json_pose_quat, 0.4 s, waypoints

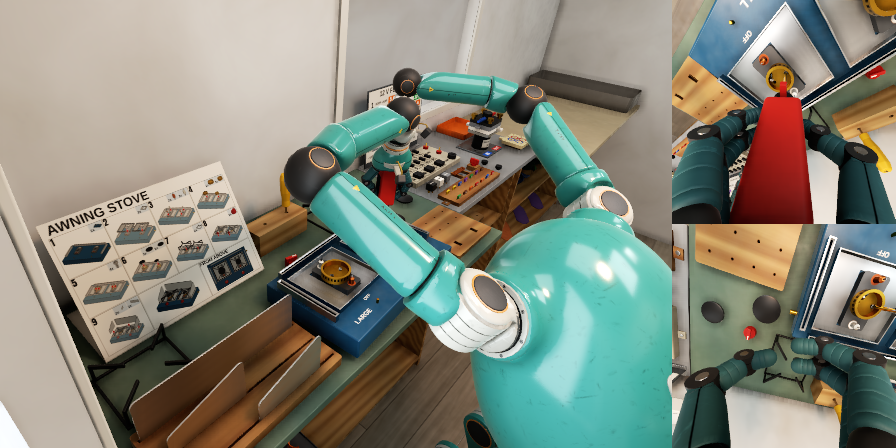R 596 -146 214, 1 0 -100, -48 87 0, 13, tips 0 -16 130, 12 15 130, -12 14 131. L 495 2 227, 26 -18 -95, 54 84 -1, 35, tips 0 24 144, 12 -29 146, -12 -28 146. Base. Camera -137 725 752, 62 -56 -55, -64 -76 5
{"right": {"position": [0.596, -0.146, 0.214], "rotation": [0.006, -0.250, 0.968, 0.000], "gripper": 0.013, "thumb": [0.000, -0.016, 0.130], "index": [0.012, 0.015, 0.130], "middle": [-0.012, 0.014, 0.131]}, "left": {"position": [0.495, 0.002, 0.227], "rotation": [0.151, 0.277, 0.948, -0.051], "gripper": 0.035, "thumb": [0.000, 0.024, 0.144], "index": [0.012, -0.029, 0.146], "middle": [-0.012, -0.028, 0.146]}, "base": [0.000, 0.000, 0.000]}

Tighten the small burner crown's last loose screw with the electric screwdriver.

{"right": {"position": [0.597, -0.145, 0.213], "thumb": [0.000, -0.015, 0.130], "middle": [-0.012, 0.015, 0.131]}, "left": {"position": [0.495, 0.002, 0.230], "rotation": [0.145, 0.262, 0.953, -0.047], "gripper": 0.021, "thumb": [0.000, -0.010, 0.127], "index": [0.012, 0.003, 0.135], "middle": [-0.012, 0.002, 0.135]}, "base": [0.000, -0.001, 0.001]}
